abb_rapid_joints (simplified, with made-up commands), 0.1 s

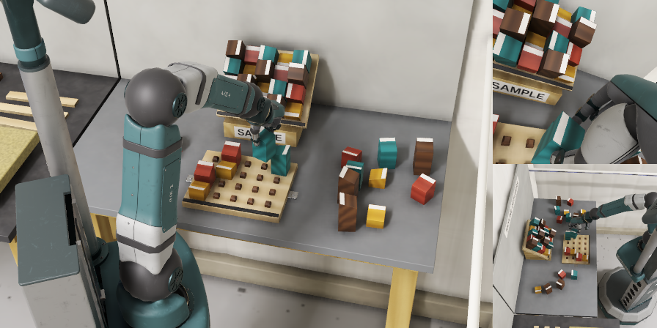R joints -48 9 121 10 18, 384 396 160, -10 17 -98, 83 55 1, 22, tips 16 22 124, 15 71 125, 7 45 63. Torso joints 590. Base. Camera 52 -913 1270, 16 73 -66, 97 -25 -4
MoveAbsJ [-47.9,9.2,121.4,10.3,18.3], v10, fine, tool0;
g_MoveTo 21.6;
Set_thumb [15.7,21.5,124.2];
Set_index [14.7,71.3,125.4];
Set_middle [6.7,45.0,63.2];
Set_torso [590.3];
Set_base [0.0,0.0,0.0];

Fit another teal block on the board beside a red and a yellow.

MoveAbsJ [-55.7,9.5,122.5,9.5,17.9], v400, fine, tool0;
g_MoveTo 6.8;
Set_thumb [16.5,38.0,120.4];
Set_index [17.0,54.5,121.5];
Set_middle [6.7,45.0,63.1];
